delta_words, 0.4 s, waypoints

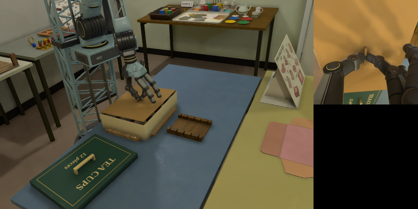R -138 646 1141, 11 99 -11, 87 -15 -47, 0, tips 0 -13 175, 30 95 176, 0 9 177, -30 98 175. Base. Camera 767, -4 52 85, 100 8 0

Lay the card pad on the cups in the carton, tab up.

R left 1 down 17 away 2 tipaway 3 tipleft 1t500522489i500500500m500467481r500500500 B500500500
